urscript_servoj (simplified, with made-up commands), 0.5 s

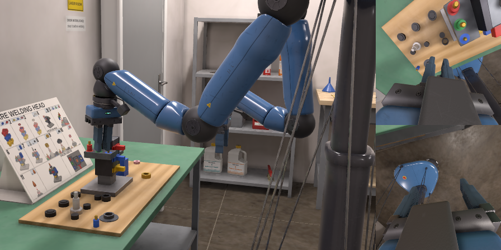R joints 27 -17 129 0 -112 -27, 291 -324 970, 0 0 -100, 0 -100 0, 94. L joints -13 26 92 0 -113 -27, 577 105 1052, 8 -2 -100, -64 -77 -4, 17. Torso joints 801. Base. Camera 33 1277 1395, 23 -95 -21, -97 -24 3
right: servoj([0.4764, -0.2957, 2.2537, 0.0014, -1.9553, -0.4767])
right: rq_move(0)
left: servoj([-0.2183, 0.4591, 1.6037, 0.0047, -1.9775, -0.4724])
left: rq_move(208)
set_torso([0.801])
set_base([0.000, 0.000, 0.0000])

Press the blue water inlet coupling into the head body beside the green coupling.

right: servoj([0.4749, -0.2973, 2.2553, 0.0006, -1.9544, -0.4755])
left: servoj([-0.0406, 0.3431, 1.5670, 0.0028, -1.9097, -0.2386])
set_base([0.000, 0.000, 0.0001])
